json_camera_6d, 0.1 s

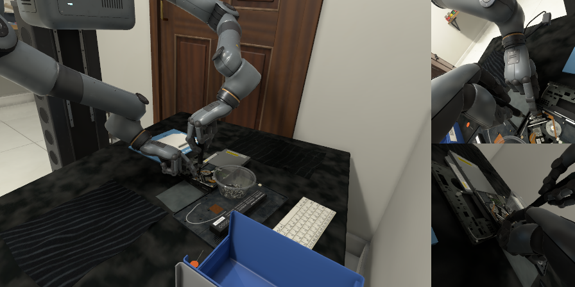R -125 106 785, 18 94 28, 98 -14 -16, 0, tips 35 77 94, 30 110 121, 6 40 65, -13 37 60. L -41 7 730, -9 92 37, 89 -10 45, 7, tips 16 -34 123, 24 -57 124, 6 -59 124, -14 -43 56. Base. Camera 960, 7 -90 -44
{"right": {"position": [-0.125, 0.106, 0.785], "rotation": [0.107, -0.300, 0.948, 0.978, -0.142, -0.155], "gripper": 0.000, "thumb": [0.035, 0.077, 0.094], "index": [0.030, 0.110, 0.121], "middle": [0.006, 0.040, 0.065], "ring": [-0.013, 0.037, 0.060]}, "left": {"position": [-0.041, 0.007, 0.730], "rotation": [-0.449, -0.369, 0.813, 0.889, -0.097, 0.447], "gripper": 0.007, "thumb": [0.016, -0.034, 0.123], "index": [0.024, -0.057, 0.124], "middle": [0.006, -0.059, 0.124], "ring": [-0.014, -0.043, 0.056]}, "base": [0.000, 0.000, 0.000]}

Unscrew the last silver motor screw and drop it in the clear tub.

{"right": {"position": [-0.126, 0.106, 0.785], "rotation": [0.107, -0.300, 0.948, 0.978, -0.142, -0.155], "gripper": 0.000, "thumb": [0.035, 0.077, 0.094], "index": [0.029, 0.110, 0.121], "middle": [0.006, 0.040, 0.065], "ring": [-0.013, 0.037, 0.060]}, "left": {"position": [-0.041, 0.007, 0.730], "rotation": [-0.449, -0.369, 0.813, 0.889, -0.097, 0.447], "gripper": 0.000, "thumb": [0.021, -0.069, 0.106], "index": [0.023, -0.040, 0.116], "middle": [0.006, -0.038, 0.111], "ring": [-0.013, -0.042, 0.057]}, "base": [0.000, 0.000, 0.000]}
